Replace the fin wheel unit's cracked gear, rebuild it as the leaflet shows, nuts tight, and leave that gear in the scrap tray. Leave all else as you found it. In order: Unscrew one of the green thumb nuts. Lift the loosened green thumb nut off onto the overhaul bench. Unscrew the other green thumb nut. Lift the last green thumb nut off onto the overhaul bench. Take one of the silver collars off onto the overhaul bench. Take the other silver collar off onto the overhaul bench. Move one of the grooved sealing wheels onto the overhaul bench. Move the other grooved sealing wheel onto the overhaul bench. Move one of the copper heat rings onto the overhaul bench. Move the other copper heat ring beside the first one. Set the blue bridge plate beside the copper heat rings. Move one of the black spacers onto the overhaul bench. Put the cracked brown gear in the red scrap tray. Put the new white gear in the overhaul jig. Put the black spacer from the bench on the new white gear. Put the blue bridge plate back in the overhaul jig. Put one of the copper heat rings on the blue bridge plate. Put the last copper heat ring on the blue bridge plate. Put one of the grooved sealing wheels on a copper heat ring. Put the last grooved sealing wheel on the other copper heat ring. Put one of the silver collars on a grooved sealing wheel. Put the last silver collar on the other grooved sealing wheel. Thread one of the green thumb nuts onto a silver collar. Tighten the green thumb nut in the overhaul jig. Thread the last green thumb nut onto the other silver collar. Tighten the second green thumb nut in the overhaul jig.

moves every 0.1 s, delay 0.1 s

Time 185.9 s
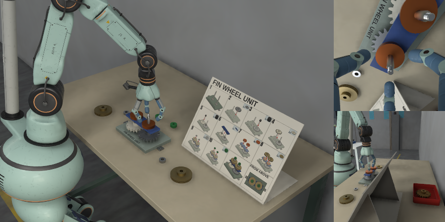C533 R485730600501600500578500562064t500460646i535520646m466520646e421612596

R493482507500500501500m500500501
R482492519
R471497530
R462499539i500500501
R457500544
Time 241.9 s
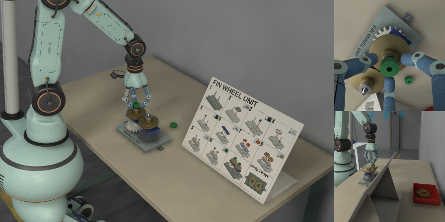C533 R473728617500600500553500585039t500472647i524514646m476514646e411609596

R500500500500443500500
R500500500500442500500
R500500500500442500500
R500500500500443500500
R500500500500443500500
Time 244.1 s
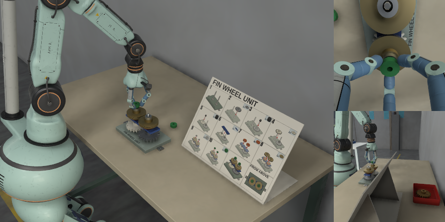C533 R473728617500600500401500488027t500479647i519511647m481511647e411609595

R500500500500521500500t500510496i491495495m511493495
R500500500499537500500t500509497
R499500499499551500500
R499500500500557500500
R500500500500558500500t500510496i489495495m511492495
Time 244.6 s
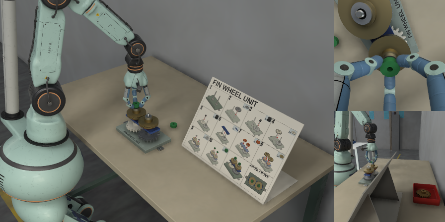C533 R473728617500600500408500540024t500481647i518510646m483511646e411609596

R500500500500558500500t500511495i488495494m512491494
R500500500500559500500t500512495i487494494
R499500500500558500500
R500500500499559500500
R500500500499559501500m512491493
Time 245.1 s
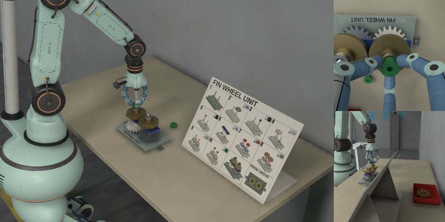C533 R473728616500600500493500600024t500481647i518510646m483510646e410609595

R500500501500559500500
R500500501500559500500
R500500500500559500500
R500500500500559500500
R500500500500558500500
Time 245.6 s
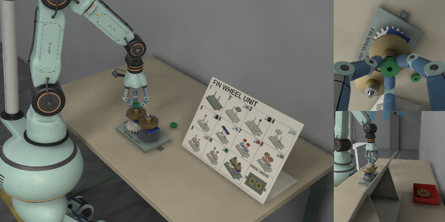C533 R473728616500600500586500551024t500481647i518510646m483510646e411609596

R500500500499559500500
R501500500499559500500
R501500500500559499500
R500499500500559499500
R500499500499559500500
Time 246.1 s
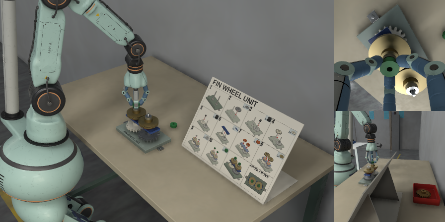C533 R472728617500600500585500447024t500481647i518510646m483510646e411609596

R501500500499559500500i487495494m511490494
R501500500500559500500
R500499499500558500500
R500500499499559500500
R500500499499559500500
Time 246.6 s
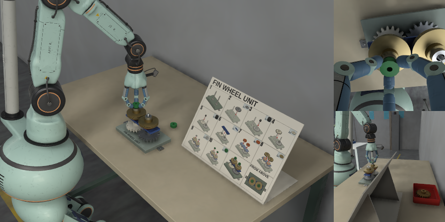C533 R473728617500600500492500400024t500481647i518510646m482509646e411609596

R500499499499559500500
R500500499499554500500
R499500500499534500500
R499499500500513499500
hold
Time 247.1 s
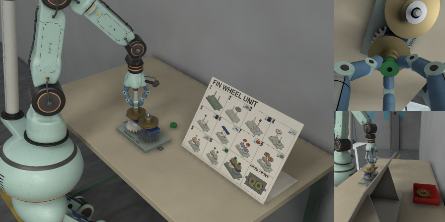C533 R473728617500600500414500448024t500481647i517511646m482509646e411609596

R499500499500500500500t500510495i490495495m511493494
Rt500508497i493496497m508494496
R500499500500498501500t500503499i498499499m503498499
R500499500500495500500t500499500i501501500m499500500
R500500500500484500500t500497500i502502500m497502500
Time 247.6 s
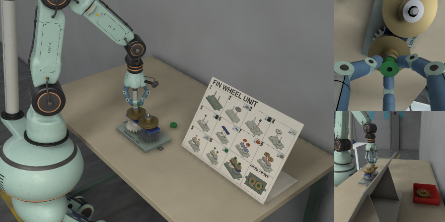C533 R473728617500600500414500450025t500480647i518511646m482510647e411609596

R499500500500472500500t500495500i504502500m496502500
R500500500500458500500t500493499i507503500m495504499
R500500500500448500500i504502500m497503500
R500500500500443500500t500498500i502501500
R500500500501442500500
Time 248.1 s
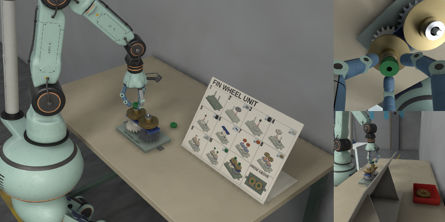C533 R473728617500600500458500409038t500472646i524514646m476513646e411609596

R500500500501443500500
R500500500500443500500
R500500500500442500500
R500500500500441501500
R500500500500441501500
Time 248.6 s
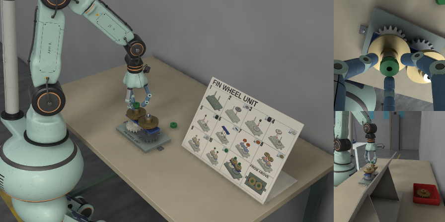C533 R473728617500600500561500420039t500473647i524514646m476514647e411609596

R500500500501443500500
R500500500501443500500
R500500500501446500500
R500500500500466500500
R500500500500487500500
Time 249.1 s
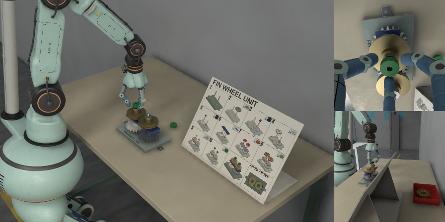C533 R473728617500600500599500514039t500473647i524514646m476514647e411609596

R500500500
hold
Rt500506500i497498501m504498500
hold
Rt500506500i496497500m504497500
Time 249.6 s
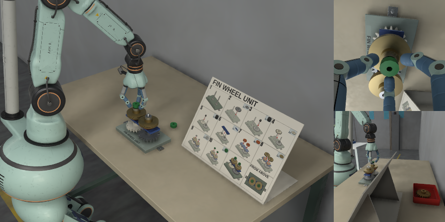C533 R473728617500600500597500526033t500477647i522513647m478512647e411609596

Rt500506500i495497500m504497500
Rt500501500i495497500m504497500
Ri495497500m505498500
Rt500507497i494497497m506497497
Rt500516493i485491491m516491491
R500500500500502500500t500519491i481489488m519489488
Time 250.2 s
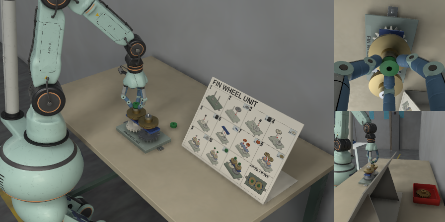C533 R473728617500600500597500525025t500479647i518510647m482510647e411609595

R500500500500510500500t500517492
R500500500500520500500m518489490
R500499500500533500500
R500499500499543500500i482490490
R501500500499547500500
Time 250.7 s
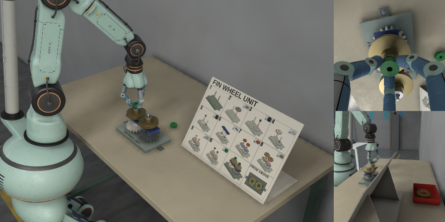C533 R472728617500600500599500488023t500481647i518510646m483510646e411609596

R501500500500548500500t500518491i479488488m520487488
R500499500500549500500t500521490i477487486m522486486
R500499500499548500500t500523488i475486483m525485483
R500499500499547500500
R500499499500547499500
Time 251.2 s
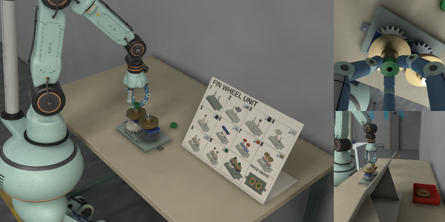C533 R473728617499600500552500415023t500481646i517510646m483510646e411609596

R500499499500542499500i475485484
R500499499499535500500
R501499499499528500500i473488484m523482484
R501499499500523500500
R500499499500519500500i471493484m522480484
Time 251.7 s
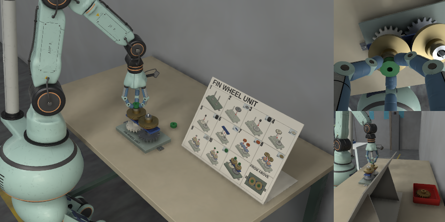C533 R473728617500600500488500401023t500481646i519505646m485513646e411609596

R500499499500516500500i471494484m521478484
R500499499500513500500
R500499499499512500500t500522489i470495484m519476484
R500499499499512500500
R500499499500512500500
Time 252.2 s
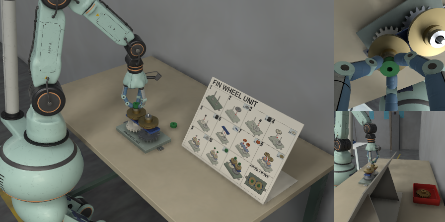C533 R473728617500600500463500407023t500481647i519505646m486513646e411609596

R500499499500512500500i469496483m518475483
R500499499500513500500
R500499499500515500500i469498483m517473483
R500499499499516500500
R500499499499511500500
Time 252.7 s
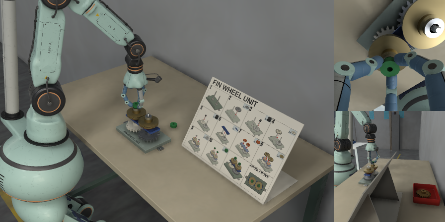C533 R473728617500600500441500419023t500481647i519505646m485513646e411609596

Rt501522488i469500484m517472483
hold
Rt501522488i470501485m517470482
Rt501517492i477497489m516478487
Rt500506497i492499497m506493497
Rt500499500i501500500m499501500
Rt500497500i502502500m497501500
R500499500500501500500t500496500i503503500m495502500
R500493500t500492499i506508500m491502500
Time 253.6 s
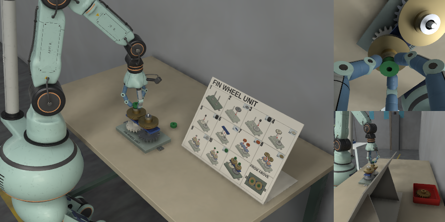C533 R473728617500600500436500423027t500478647i520506646m484515646e411609596

R500486500500498500500i505508500m493500500
R501483500500488500500t500496500i503505501
R505483501500475500500
R513488503500461500500t500501500m500499500
R523495505501450500500
